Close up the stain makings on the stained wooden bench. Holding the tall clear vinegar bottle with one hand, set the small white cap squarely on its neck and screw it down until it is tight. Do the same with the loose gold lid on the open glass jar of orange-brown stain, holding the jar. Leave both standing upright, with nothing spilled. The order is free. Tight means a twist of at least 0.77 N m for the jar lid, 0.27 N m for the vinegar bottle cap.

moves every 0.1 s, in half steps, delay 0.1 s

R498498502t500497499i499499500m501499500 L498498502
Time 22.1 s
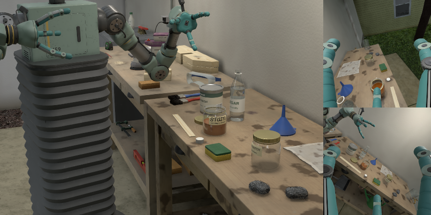C518 R419564643589507544545488411142t500418647i571541647m429541647e329618629 L527574725515507401407467483142t500582647i571459647m429459647e492632801

Rt500484491i495497501m505497501
Rt500474483i480488506m520488506
Rt500475482i480488505m520488505
Rt500484487i480488504m520488504
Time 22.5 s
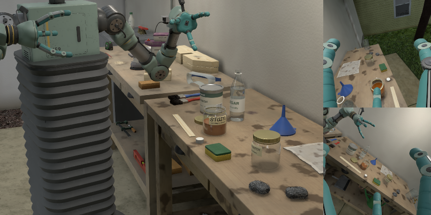C518 R419564643589507545545489411141t500395632i556532651m444532651e329618629 L527574725515507401407467483142t500582647i571459647m429459647e492632801

Ri479488502m521488502
Ri479489500m521489500 L496496500
Ri480489498m520489498
Ri483491497m517491497
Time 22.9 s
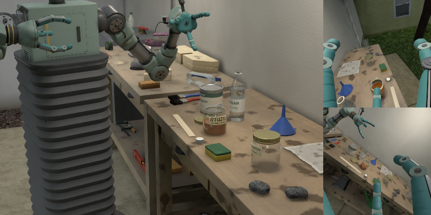C518 R419564643589507545545489411109t500388626i533519652m467519652e329618629 L527574725515507401407467483142t500582647i571459647m429459647e492632801

R496498500i488493496m512493496
Ri491494496m509494496 L498498502
Ri494496497m506496497
hold
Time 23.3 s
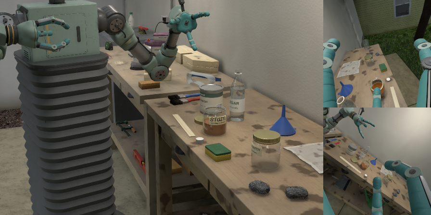C518 R419564643589507545545489411089t500388626i520511648m480511648e329618629 L527574725515507401407467483142t500582647i571459647m429459647e492632801

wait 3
R496496502
hold
hold
R496496502
hold
hold
R500498504 Lt500499500i499501500m501501500
R510500505 L502494500504500504500t500491500i492505500m508505500
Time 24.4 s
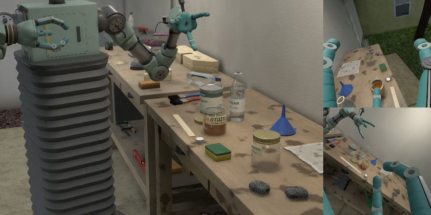C518 R418564643589507545545489411087t500388626i518510647m482510647e329618629 L527574725515507401407467483142t500582647i571459647m429459647e492632801

R527504508500502500500 L506492498510500507500t500488500i490506500m510506500
R557512515500504502500 L516490495521498517500t500489500i490506500m510506500
R586520523500506502500 L521494491530496524500t500492500i491505500m509505500
R610526529502506504500 L525500490536494532500t500494500i490505500m510505500
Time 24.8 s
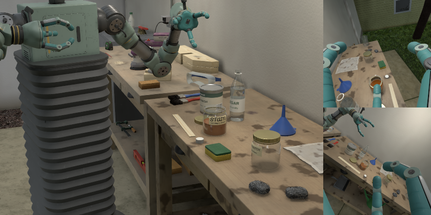C518 R427566645590508543544489411087t500388626i518510647m482510647e335619628 L530574724515518403410462479120t500569647i559466647m441466647e497624805

R622528533502508504500e598516498 L523508491540492534500t500495500i496502500m504502500
R628528534502510504500e606514501 L521512491544488535500t500495500i496502500m504502500
R630528534502512504500e611514507 L515514491546486535500t500499500i499501500m501501500
R630530532502514506500e609512513 L513514491546484533500t500496501i487508500m513508500
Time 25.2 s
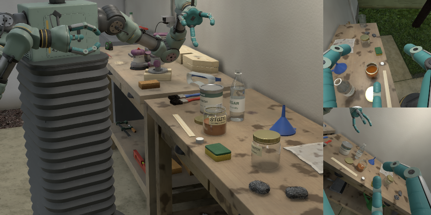C518 R452572651592510538539492408087t500388626i518510647m482510647e352621628 L534577723514548414423450460107t500563647i553469647m447469647e507607810

R628530532502514506500 L510514493546484533500t500500499i498501500m502501500
R628530532502514506500 L510516493546482531500t500497500i496502500m504502500
R630530532502514506500 L508516494546480529500t500498499i505497499m495497499
R630530532502514506500e611508539 L508518494546478527500
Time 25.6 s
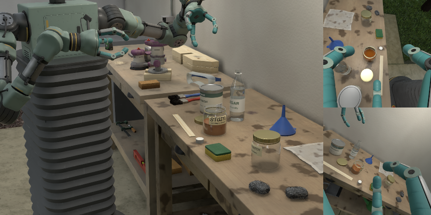C518 R475577656594512531532494405087t500388626i518510647m482510647e370622631 L536581722511572431438451439100t500560647i549471647m451471647e515591810

R630530534504514506500 L506518494546476527500i503498500m497498500
R630530534504514504500 L508520494546474525500
R630528532502514504500 L505520492548472523500
R630528532502514504500e602496562 L507520492547472521500
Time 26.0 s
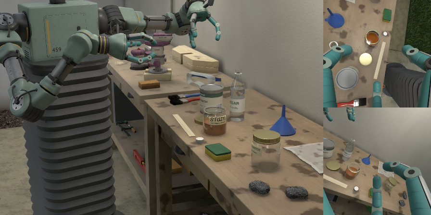C518 R498583662596514524525497403087t500388626i518510647m482510647e389623639 L538586721507589455456463418103t500559646i552470647m448470647e523577804

R630528532502512504500e600492568 L505520492547472519500
R628530532504512504500e594482562 L505524492547472517500
R626530532502512504500e583464543 L505526492547472513500
R614526529502510504500e569450522 L506526494543474511500
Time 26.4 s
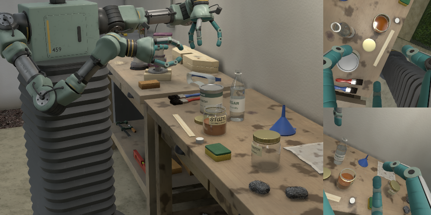C518 R517587667597516519519499402087t500388626i518510647m482510647e404620649 L540590720503598479471481406103t500559646i551470647m448470647e529565794

R598524524500508502500e557448513 L506524494537476508500
R569516516502506502500e543456509 L504518496528482504500
R545510509e531468508 L502512498518488503500e508472473
R520502505 L498504500510494501500
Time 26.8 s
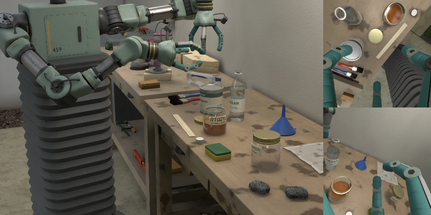C518 R532591670597517515516500401087t500388626i518510647m482510647e412613651 L541595720500600499483499401103t500559646i551470647m448470647e531559786

R506500504
hold
hold
hold
hold
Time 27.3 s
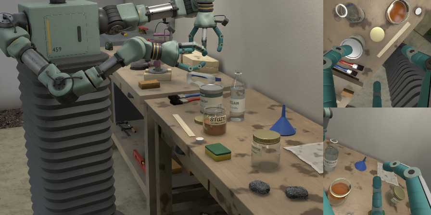C518 R533592670597517515515500401087t500388626i518510647m482510647e413612651 L541595720500600500484500401103t500559646i551470647m448470647e531558786

hold
R496496500 L496494502
L494494502
L494494502
R496496500
hold
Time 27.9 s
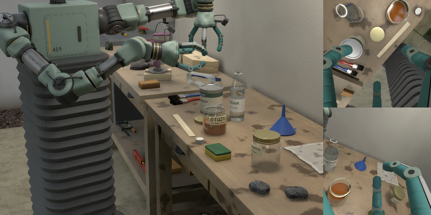C518 R533592670597517515515500401087t500388626i518510647m482510647e413612651 L541594720500600500484500401103t500559646i551470647m448470647e531558786

R496496500
hold
R496498500
R496504502e504504500 L496504502e500508498
R496514502e504514500 L496514502e500518498
R496528502e504528500 L496528502e502532498
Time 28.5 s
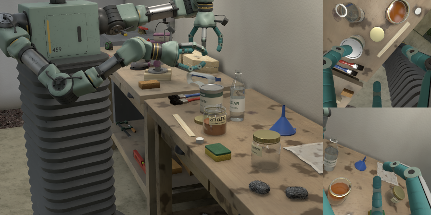C518 R533593670597517515515500401087t500388626i518510647m482510647e413613651 L540596720500600500484500401103t500559646i551470647m448470647e531559786

R496538500e504540502 L496538500e502542496
R498548500e502550502 L498548500e502550498
R498560500e502558504 L498558500e500558498
R496562502e502560504 L496562500e500560500
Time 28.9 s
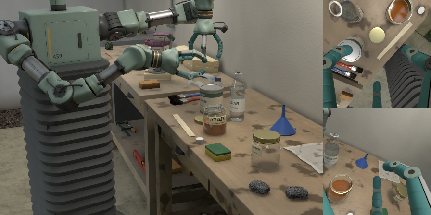C518 R533601670597517515515500401087t500388626i518510647m482510647e413621651 L541604720500600500484500401103t500559646i551470647m448470647e531567786

R496560502e500558504 L496560500e500558500
R496550502e502550502 L496552502e500552498
R496546500e502548502 L496548502e500550498
R496544500e504546500 L496544502e500548498
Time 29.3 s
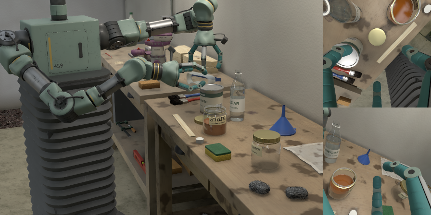C518 R533612670597517515515500401087t500388626i518510647m482510647e413631651 L540615720500600500484500401103t500559646i551470647m448470647e531577786

R496546500e504548500 L498546500e500552498
R496548502e504550502 L498548500e500552498
R496552502e502552502 L498552500e500554498
R498548502e504550502 L496548502e500552498
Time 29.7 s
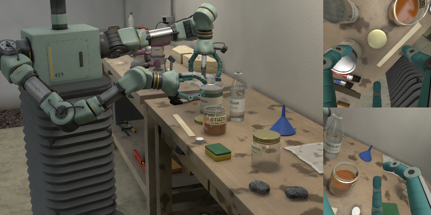C518 R533621670597517515515500401087t500388626i518510647m482510647e413640651 L540624720500600500484500401103t500559646i551470647m448470647e531586786

R498552502e502552502 L496552502e500554498
R498548500e504550502 L496548502e500552498
R496548500e502550502 L498548500e502552498
R496546500e502548502 L498546500e500550498
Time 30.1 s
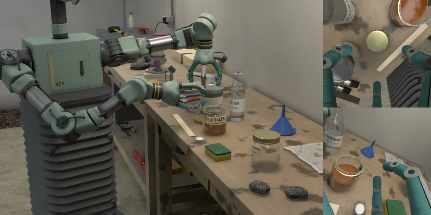C518 R533629670597517515515500401087t500388626i518510647m482510647e413649651 L540632720500600500484500401103t500559646i551470647m448470647e531595786

R496546502e502548502 L498546500e500550498
R496548502e502548502 L496548500e500550498
R496546502e502546500 L496546502e500548498
R498544500e504546500 L498544502e500548498
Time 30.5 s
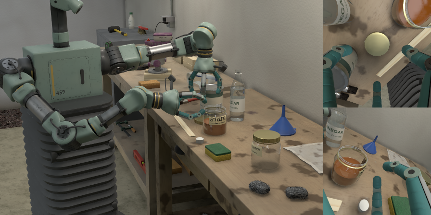C518 R533639670597517515515500401087t500388626i518510647m482510647e413658651 L540642720500600500484500401103t500559646i551470647m448470647e531604786

R498546500e504548500 L498546502e500550498
R498546500e504550500 L498546500e502552496
R496540502e506546500 L496540500e502550496
R496528502e506536500 L498528500e502538496
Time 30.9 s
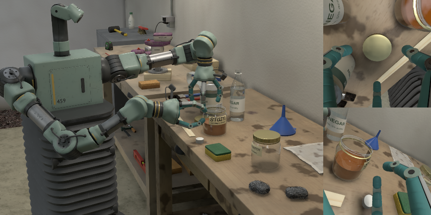C518 R533646670597517515515500401087t500388626i518510647m482510647e413666651 L540649720500600500484500401103t500559646i551470647m448470647e531612786

R496514502 L496516500e502526496
Le500508500
hold
L498498502
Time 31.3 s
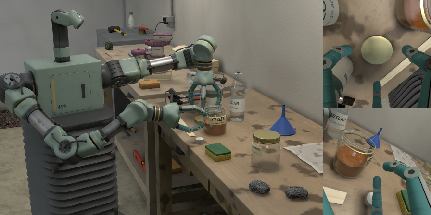C518 R533648670597517515515500401087t500388626i518510647m482510647e413669651 L540651720500600500484500401103t500559646i551470647m448470647e531615786

L498498502
hold
hold
L498506500
L498518500
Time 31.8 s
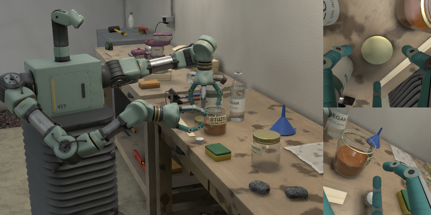C518 R533649670597517515515500401087t500388626i518510647m482510647e413669651 L540652720500600500484500401103t500559646i551470647m448470647e531615786

L498538502
R498498500 L500550502
L500556502
L498550500
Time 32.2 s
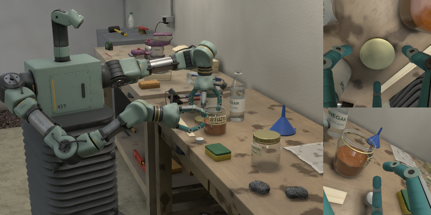C518 R533649670597517515515500401087t500388626i518510647m482510647e413669651 L541659720500600500484500401103t500559646i551470647m449470647e531618787

L498538500
L498526502
L498518502
L498512502
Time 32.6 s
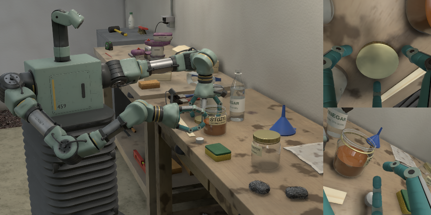C518 R533649670597517515515500401087t500388626i518510647m482510647e413669651 L541665720500600500484500401103t500559646i551470647m449470647e531620788

L498508500
hold
hold
L498504502i500501500m500501500
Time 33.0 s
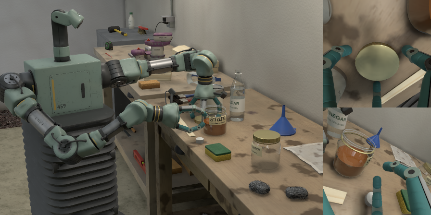C518 R533649670597517515515500401087t500388626i518510647m482510647e413669651 L541666720500600501484501401103t500559646i552470646m449470646e531620788

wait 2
L498500502t500495500i496503500m504503500
L498496502
Li495503500m505503500
Li495503500m505503500
Lt500499500i495503500m505503500
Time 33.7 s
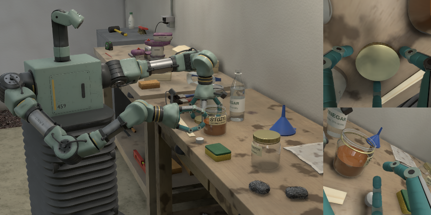C518 R533649670597517515515500401087t500388626i518510647m482510647e413669651 L541666720500600500484500401095t500554646i549472646m452472646e531620788

Lt500504500i495503500m505503500
Li495503500m505503500
Li495503500m504503500
Li495503500m504503500
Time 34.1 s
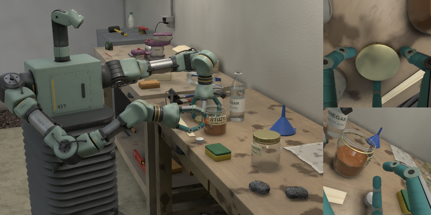C518 R533649670597517515515500401087t500388626i518510647m482510647e413669651 L541666720500600500484500401089t500558646i544475646m457475646e531620788

Li496503500m504503500
Li496503500m504502500
Lt500496500i498501500m502501500
Lt500492500i493503499m507503499
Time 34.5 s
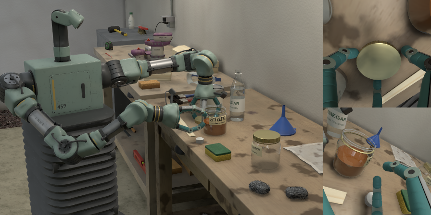C518 R533649670597517515515500401087t500388626i518510647m482510647e413669651 L541666720500600500484500401085t500558646i541477646m459477646e531620788

Lt500488500i488506498m512506498
Lt500488499i485508497m515508497
hold
Li486507498
hold
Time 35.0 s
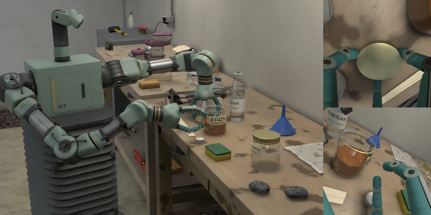C518 R533649670597517515515500401087t500388626i518510647m482510647e413669651 L541666720500600500484500401079t500552646i539478646m461478646e531620788

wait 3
L498482500
L496464500
L494432500500494498500
L486408503500486498500
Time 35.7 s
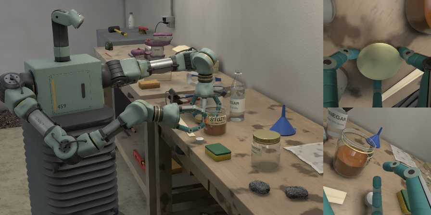C518 R533649670597517515515500401087t500388626i518510647m482510647e413669651 L541659720500600500486500401079t500552646i539478646m461478646e531619788

L464392508500466500500
L445388511500448500500
L434392504500432500500
L437396490500426500500
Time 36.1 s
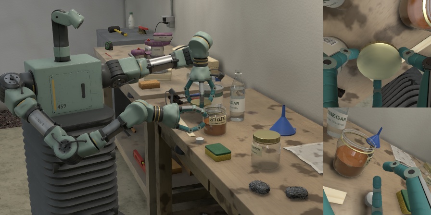C518 R533649670597517515515500401087t500388626i518510647m482510647e413669651 L532641721501600500517499401079t500552646i539478646m461478646e531612786

L456400467500422500500e497420456
L477404447500422502500e493406446
L496410432500420500500m515506498e488400437
L509418425500420500500e486408431
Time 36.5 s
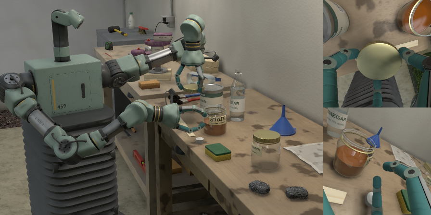C518 R533649670597517515515500401087t500388626i518510647m482510647e413669651 L529627714500600500554500416079t500552646i539478646m461478646e530597777

L523430418500420500500
L537444414500420500500
L555470412500422500500
L569496416498426498500
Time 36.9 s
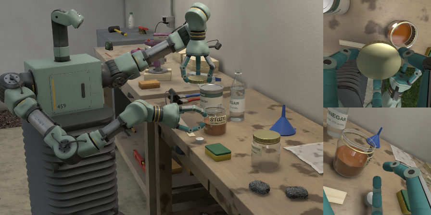C518 R533649670597517515515500401087t500388626i518510647m482510647e413669651 L536617697500600501589501455079t500552646i540478646m461478646e528585763

L572522429498436498500
L565536444498448498500e512524437
L544536465500466500500
L525530480500480500500
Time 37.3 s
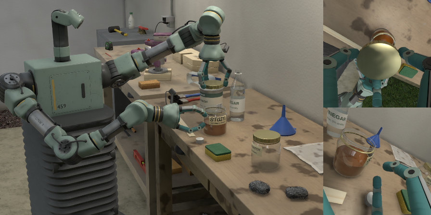C518 R533649670597517515515500401087t500388626i518510647m482510647e413669651 L546622688500600500598500481079t500552646i540478646m461478646e529587752

L508516494
L500506500498496498500
hold
hold
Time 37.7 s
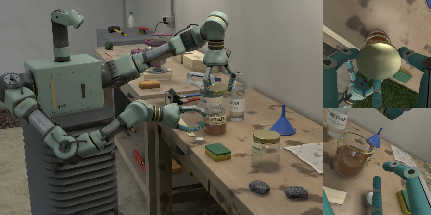C518 R533649670597517515515500401087t500388626i518510647m482510647e413669651 L547625687500600500599500486079t500552646i540478646m461478646e530588752

hold
hold
Re499486486 L496496500
Re494472472 Lt500491500i485507497m514508497
Re494458460
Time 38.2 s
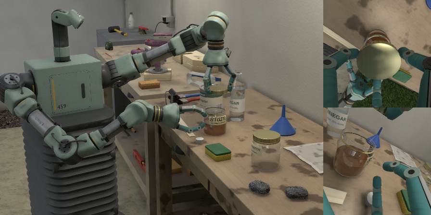C518 R533649670597517515515500401087t500388626i518510647m482510647e413668649 L547625687500600500599500486079t500552646i540478646m461478646e530589752

Re494454460
R504502504e500462474
R515508509e512472493
R533516516
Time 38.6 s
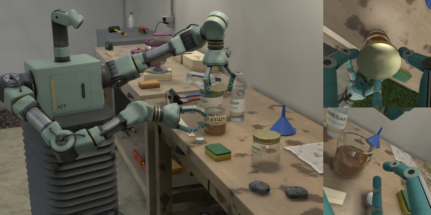C518 R534649670597517515515500401087t500388626i518510647m482510647e412661644 L547625687500600500599500486079t500552647i539478646m461478646e530589752

R552522523
R562526528498500500500
R562524528
R552518523
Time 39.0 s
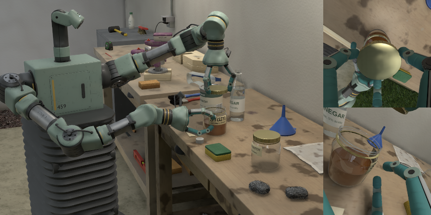C518 R545654675597518515515500401087t500388626i518510647m482510647e419659651 L548625687500600500599500486079t500552647i539478646m461478646e530588752

R541512519
R529508514
R519504511e521476517
R510500507e514472505
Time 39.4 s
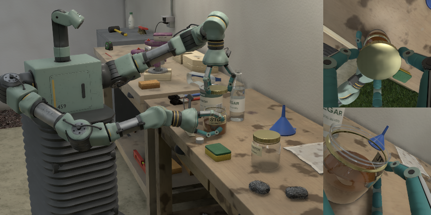C518 R551656677597518515515500401087t500388626i518510647m482510647e424656657 L547625687500600500599500486079t500552647i539478646m461478646e530588752

R504498504e510472497
Re506482498
R498498502
hold
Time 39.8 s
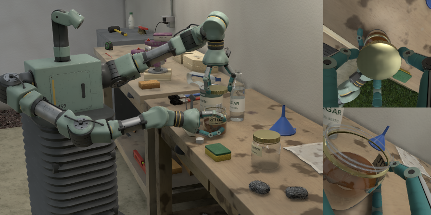C518 R552657677597518515515500401087t500388626i518510647m482510647e425653656 L547625687500600500599500486079t500552647i539478646m461478646e530588752

Lm515506497
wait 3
R496496504
hold
hold
R494496504
